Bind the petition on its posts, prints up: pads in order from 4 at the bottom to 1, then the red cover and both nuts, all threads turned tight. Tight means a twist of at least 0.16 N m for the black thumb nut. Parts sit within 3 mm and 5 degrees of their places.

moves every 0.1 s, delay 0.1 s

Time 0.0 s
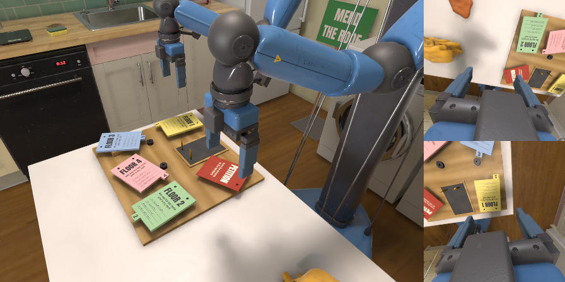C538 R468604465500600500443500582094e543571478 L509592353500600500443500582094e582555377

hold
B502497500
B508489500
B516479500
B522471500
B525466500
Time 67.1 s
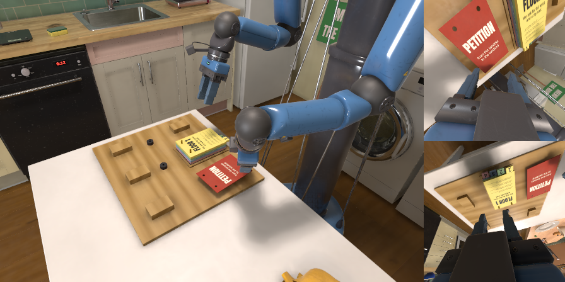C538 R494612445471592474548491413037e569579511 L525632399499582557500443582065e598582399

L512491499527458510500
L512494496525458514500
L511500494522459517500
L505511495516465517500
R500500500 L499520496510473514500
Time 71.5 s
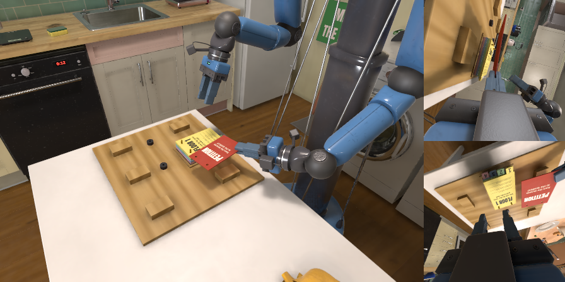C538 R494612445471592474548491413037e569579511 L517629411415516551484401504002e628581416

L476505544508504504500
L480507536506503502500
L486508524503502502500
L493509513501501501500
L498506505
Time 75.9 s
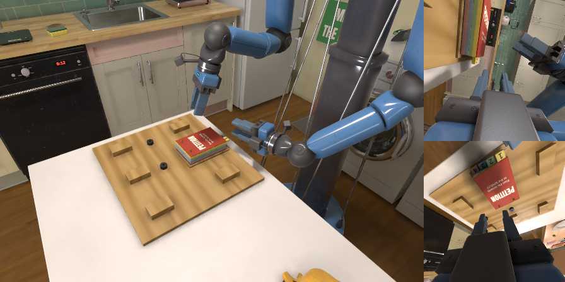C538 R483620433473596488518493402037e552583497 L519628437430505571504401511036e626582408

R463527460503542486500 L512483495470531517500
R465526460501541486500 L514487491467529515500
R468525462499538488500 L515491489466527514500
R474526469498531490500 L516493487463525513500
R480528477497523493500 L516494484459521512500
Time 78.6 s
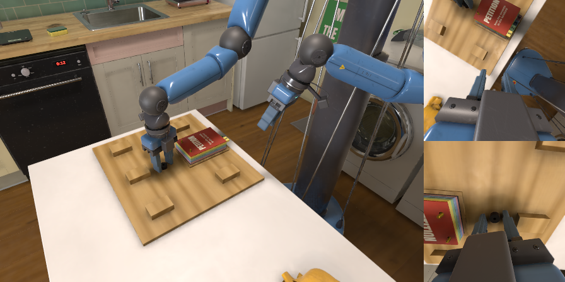C538 R462649409500600501436500424037e518572463 L538612412461592504557521580036e638579403

hold
R500500500499500500463
hold
hold
hold
hold
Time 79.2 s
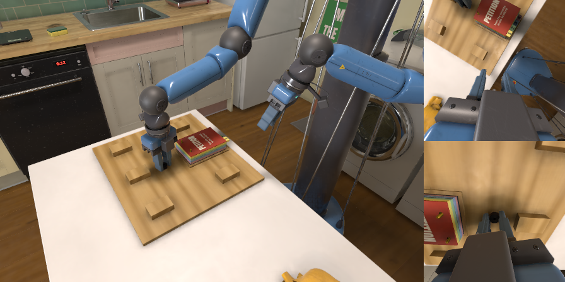C538 R462649409500600500436499424022e518572464 L538612412461592504557521580036e638579403

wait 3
R500488500
R501475501500497500500
R506468503501485499500
R511467504501471499500
R516474505500460500500
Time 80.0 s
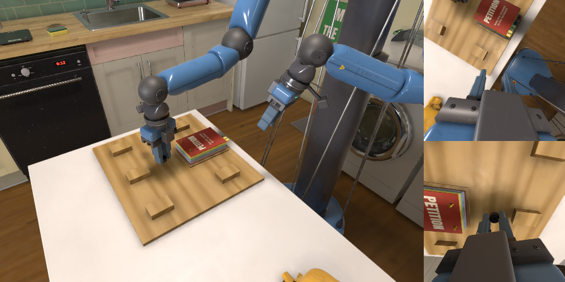C538 R463640409500600500444500417022e520574465 L538612412461592504557521580036e638579403

R521485508500453500500
R524492509500451500500
R524495508500452500500
R522496508500458500500
R521496508500466499500
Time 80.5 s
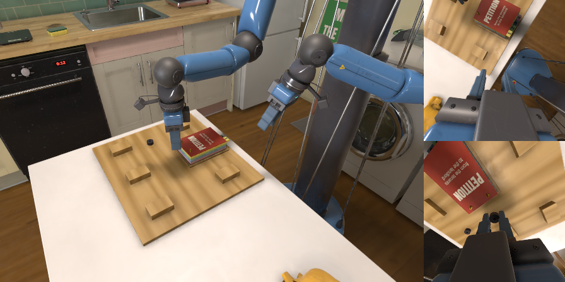C538 R474632413499600499526500403022e529578472 L538612412461592504557521580036e638579403

R518497506500477499500
R514498505501488500500
R508499503501495500500
R503500501500498500500
hold
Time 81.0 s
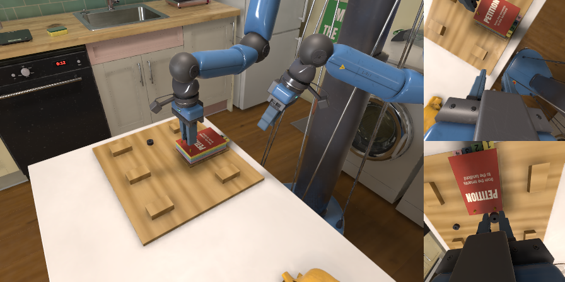C538 R483630417500600500560500420022e535580477 L538612412461592504557521580036e638579403

hold
hold
R500499500
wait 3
R500506500
R501512500
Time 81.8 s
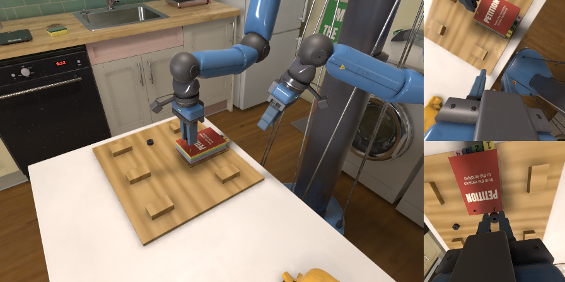C538 R483630417500600500561500421022e535580477 L538612412461592504557521580036e638579403

R501513500
R500512500
R500510500
R500507500
R500505500
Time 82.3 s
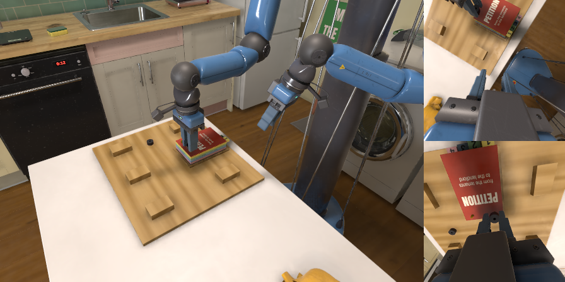C538 R483637417500600500561500421022e535580477 L538612412461592504557521580036e638579403

R500504500
R500504500
R500504500
hold
hold
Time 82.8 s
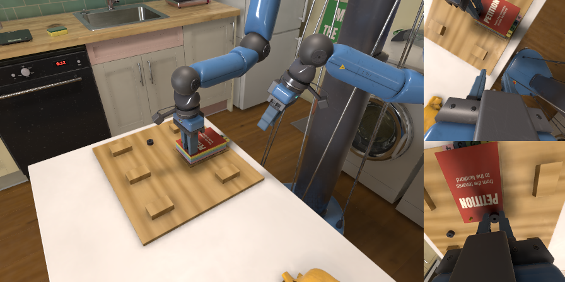C538 R483639417500600500561500421022e535580477 L538612412461592504557521580036e638579403

R500501500500525500500
R500501500500550500500
R500501500500558500500
R500501500500559500500
R500501500500559500500
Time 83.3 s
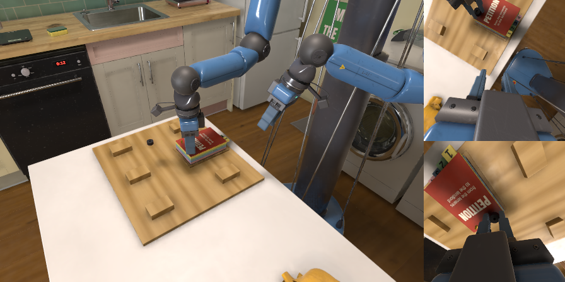C538 R483639417500600500506500400022e535581478 L538612412461592504557521580036e638579403

R500501500500558500500
R500501500500559499500
R500501500500559499500
R500501500500559500500
R500501500500559500500
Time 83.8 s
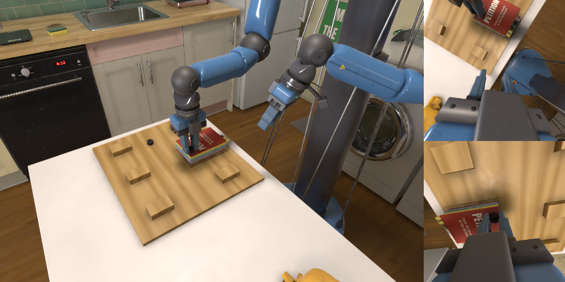C538 R483639417500600500413500451022e535581478 L538612412461592504557521580036e638579403

R500501500500559500500
R500501500500559500500
R500501500500559500500
R500501500500559500500
R500501500500559500500
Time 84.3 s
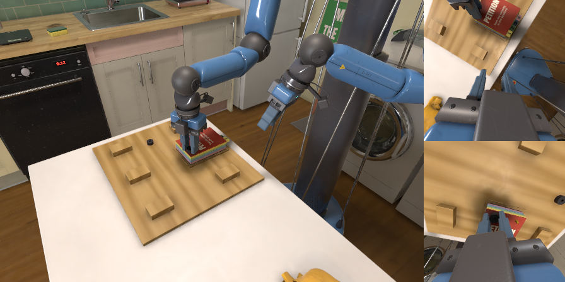C538 R483639417500600500418500558022e535581478 L538612412461592504557521580036e638579403

R500501500500559500500
R500501500499559500500
R500501500499559500500
R500501500500559500500
R500501500500559500500
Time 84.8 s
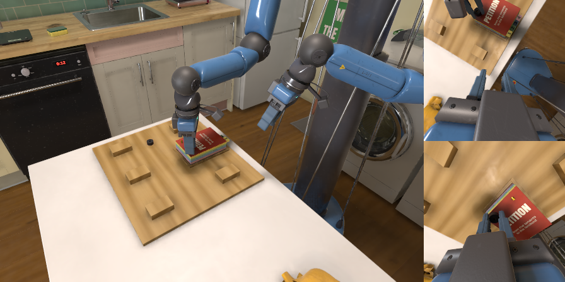C538 R483639417500600500517500599022e535581478 L538612412461592504557521580036e638579403

R500501500499559500500
R500501500499559500500
R500501500500559500500
R500501500500559500500
R500501500500559500500
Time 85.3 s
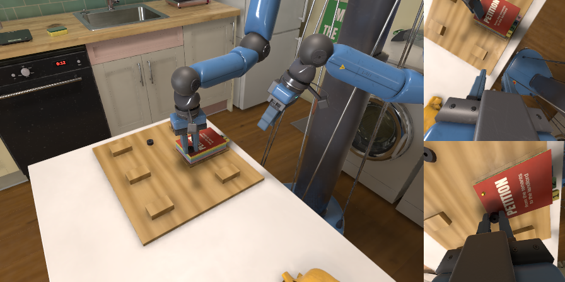C538 R483639417500600500596500527022e535580477 L538612412461592504557521580036e638579403

R500501500500555500500
R500501500500534500500
R500501500500512500500
hold
hold
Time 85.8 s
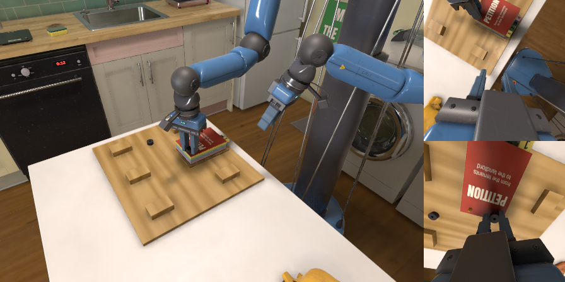C538 R483639417500600500589500455022e535580477 L538612412461592504557521580036e638579403

R500501500500499500510
R500501500500497500500
R500501500500493500500
R500501500500486500500
R500500500500469500500
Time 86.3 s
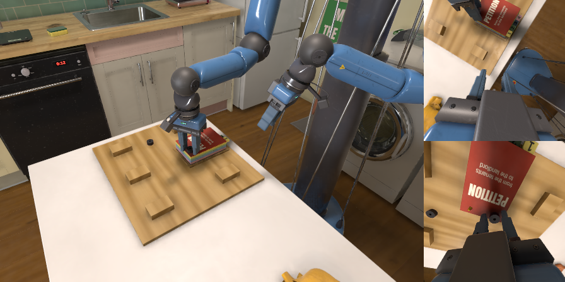C538 R483640417500600500594500466032e535580477 L538612412461592504557521580036e638579403

R500500500500452500500
R501500500499445500500
R500499500499443500500
R500499501500443500500
R500500500500443500500
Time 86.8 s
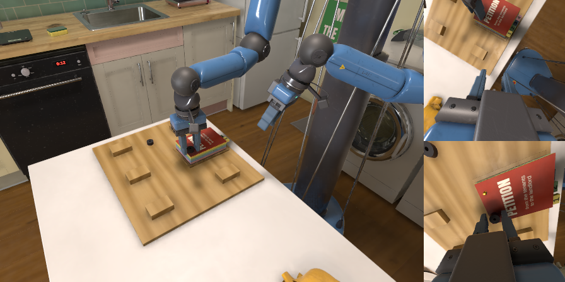C538 R483640417500600500585500553032e535581478 L538612412461592504557521580036e638579403

R500500500500443500500
R500499500500444500500
R500499500500444500500
R500500500500443500500
R500500500500443500500
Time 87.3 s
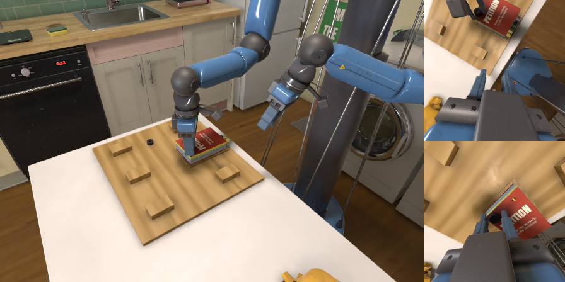C538 R483640417500600500481500598032e535580477 L538612412461592504557521580036e638579403

R500500500500443500500
R500500500500443500500
R500499500500443500500
R500499500500443500500
R500500500499443500500
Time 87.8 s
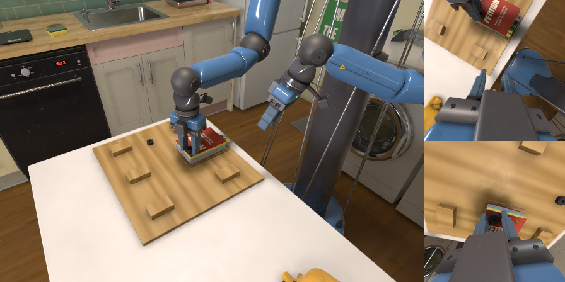C538 R483639417500600500408500538032e535580477 L538612412461592504557521580036e638579403

R500500500499443500500
R500500501500443501500
R501500500500443501500
R501499500500444500500
R500499500500444500500
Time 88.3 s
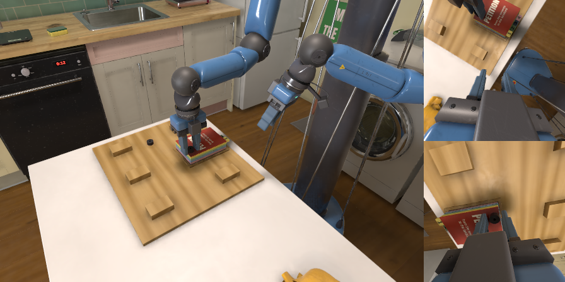C538 R483640417500600499424500435032e535581478 L538612412461592504557521580036e638579403

R500500500500443500500
R500500500500443500500
R500500500500443500500
R500500500500443501500
R500499500500447501500
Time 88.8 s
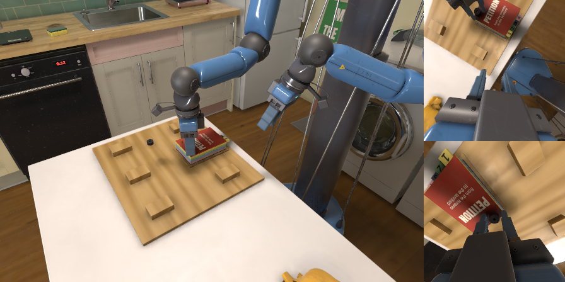C538 R483639417500600500522500402032e535580477 L538612412461592504557521580036e638579403

R500499500500467500500
R500500500500489500500
hold
hold
R500500501500501500468
R500500501500503500500
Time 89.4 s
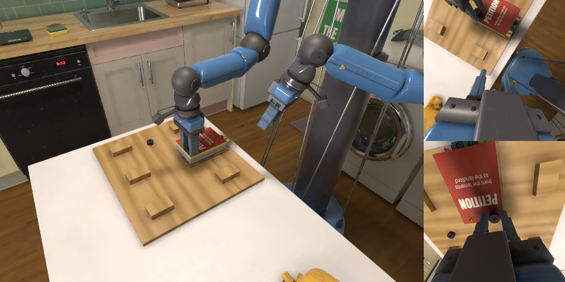C538 R483639416500600500559500419032e535581477 L538612412461592504557521580036e638579403

R500499500500508500500
R500499500500514500500
R500499500500531500500
R500499500500549500500
R500499500500556500500
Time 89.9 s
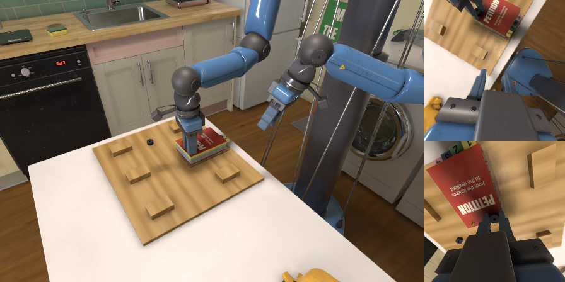C538 R483639417500600500524500403022e535581478 L538612412461592504557521580036e638579403

R500500500500557500500
R500500500500557500500
R500500500500557500500
R500500500500557500500
R500500500500557500500
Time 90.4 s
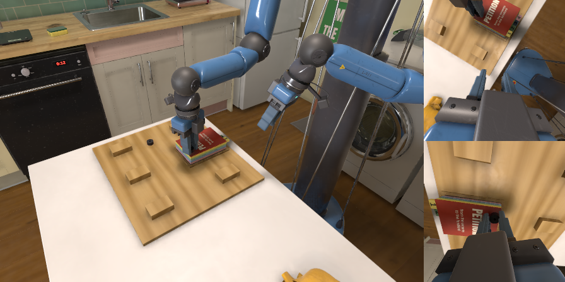C538 R483640417500600500425500434022e535580477 L538612412461592504557521580036e638579403

R500500500499557500500
R500500500499557500500
R500500500500557500500
R500500500500557500500
R500500500500557500500
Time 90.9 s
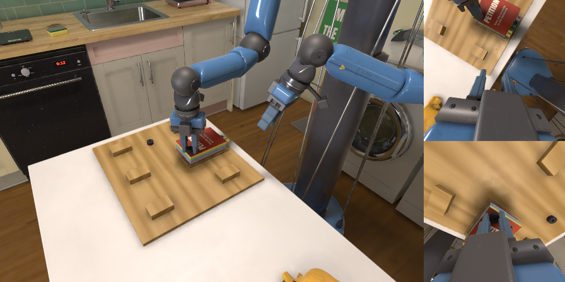C538 R483640417500600500404500526022e535580477 L538612412461592504557521580036e638579403

R500500500500557500500
R500500500500557500500
R500500500500557500500
R500500500500557500500
R500500500500557500500
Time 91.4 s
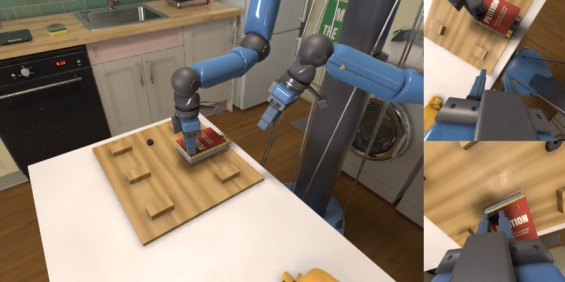C538 R483640417500600500479500598022e535581478 L538612412461592504557521580036e638579403

R500500500500557500500
R500500500500557500500
R500500500500558500500
R500500500500558500500
R500500500500557500500
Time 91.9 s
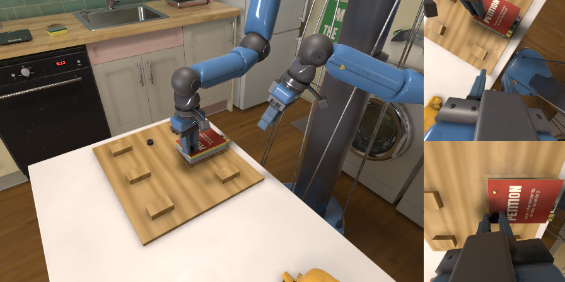C538 R483640417500600500578500562022e535581478 L538612412461592504557521580036e638579403

R500500500500557500500
R500500500500557500500
R500500500500553500500
R500500500500533500500
R500500500500511500500
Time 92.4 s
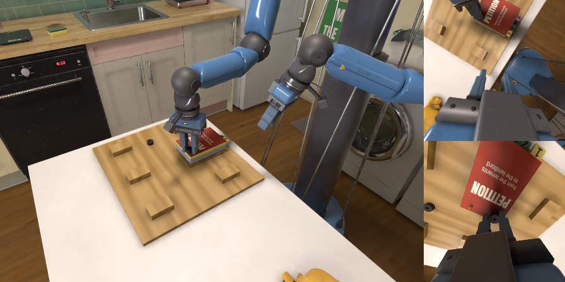C538 R483640417500600500592500461022e535580477 L538612412461592504557521580036e638579403

hold
hold
R500500500500499500510
R500500500500497500500
R500500500500492500500
R500500500500485500500
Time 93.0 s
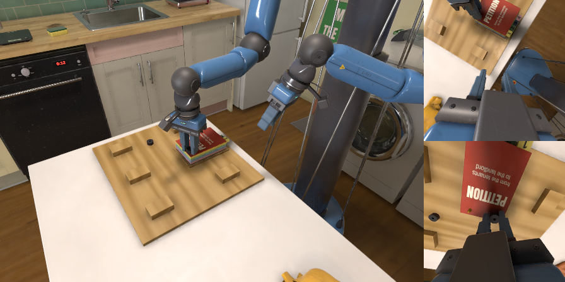C538 R483640417500600500589500454022e535580477 L538612412461592504557521580036e638579403

R500500500500469500500
R500499500500452500500
R500499500500444500500
R500500500500443500500
R501500500500443500500
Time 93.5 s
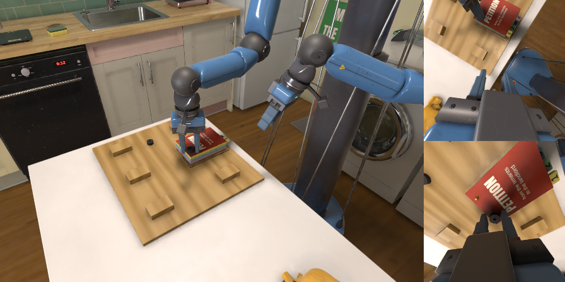C538 R483640417500600500595500532032e535580477 L538612412461592504557521580036e638579403

R501500500500443500500
R500500500500443500500
R500500500500443500500
R500500500500443500500
R500500500500443500500
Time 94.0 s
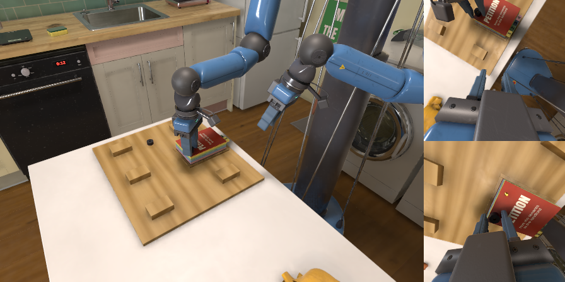C538 R483640417500600500525500597032e535581478 L538612412461592504557521580036e638579403

R500499500500443500500
R500499500500443500500
R500500500500443500500
R500500500500442500500
R500500500500443500500
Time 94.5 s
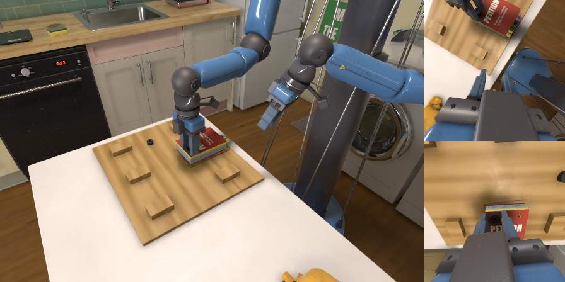C538 R483640417500600500426500567032e535581478 L538612412461592504557521580036e638579403

R500500500500443500500
R500500500500443500500
R500499500500443501500
R500499501500443501500
R500500501500443500500
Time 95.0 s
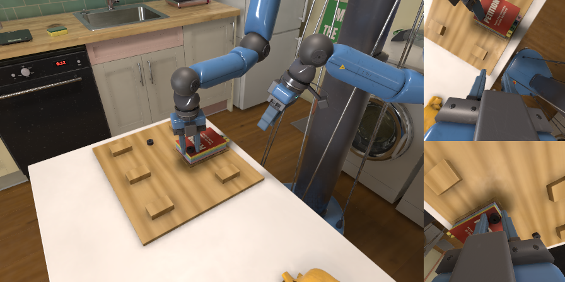C538 R483640416500600500407500464032e535581478 L538612412461592504557521580036e638579403

R500500500500443500500
R500500500500442500500
R500500500500442500500
R500500500500443500500
R500499500500443500500
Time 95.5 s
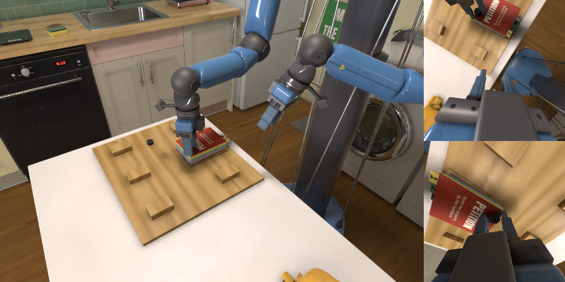C538 R483640417500600500491500400032e535580477 L538612412461592504557521580036e638579403

R500499500500447500500
R500500500500468500500
R501500500500489500500
hold
hold
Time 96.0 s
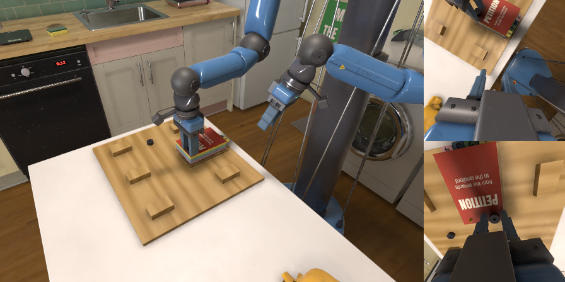C538 R483640417500600500560500420032e535580477 L538612412461592504557521580036e638579403

R500500500499502500468
R500500500500503500500
R500500500500507500500
R500500500500514500500
R500500500500532500500
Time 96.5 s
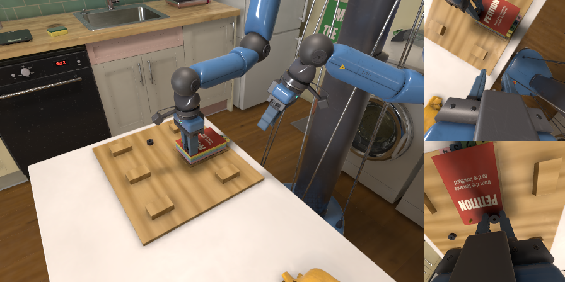C538 R483640417500600500555500416023e535580477 L538612412461592504557521580036e638579403

R500500500500549500500
R500500500500555500500
R500500500500557500500
R500500500500557500500
R500500500500557500500
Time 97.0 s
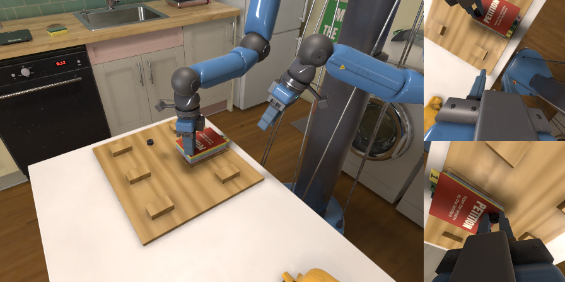C538 R483640417500600500461500408022e535581478 L538612412461592504557521580036e638579403

R500500500500557500500
R500500500500557500500
R500500500500557500500
R500500500500557500500
R500500500500557500500
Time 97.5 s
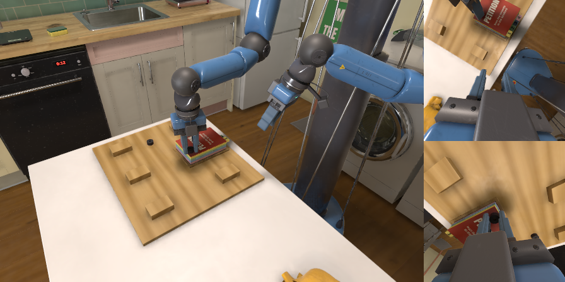C538 R483640417500600500402500482022e535581478 L538612412461592504557521580036e638579403

R500500500500557500500
R500500500500558500500
R500500500500558500500
R500500500500557500500
R500500500500557500500
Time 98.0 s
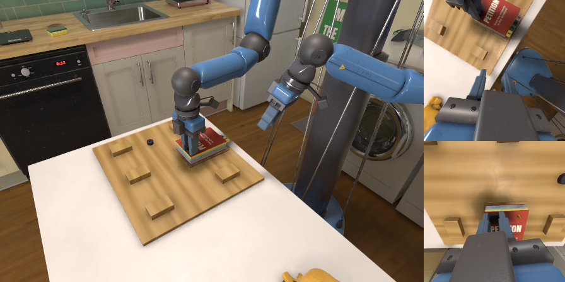C538 R483640417500600500440500580022e535581478 L538612412461592504557521580036e638579403

R500500500500557500500
R500500500500557500500
R500500500500557500500
R500500500500557500500
R500500500500557500500
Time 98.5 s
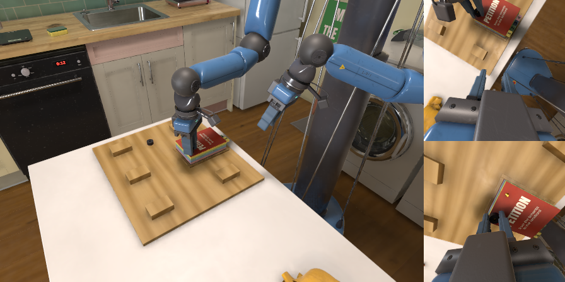C538 R483640417500600500543500590022e535580477 L538612412461592504557521580036e638579403

R500500500500557500500
R500500500500558500500
R500500500500557500500
R500500500500557500500
R500500500500553500500
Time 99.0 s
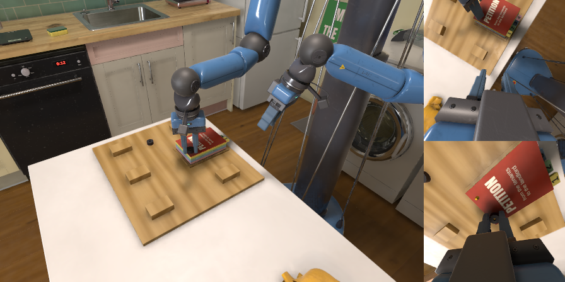C538 R483640417500600500600500502022e535580477 L538612412461592504557521580036e638579403

R500500500500533500500
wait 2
R500500500500500500500
hold
R500500500500500500510
R500500500500499500500
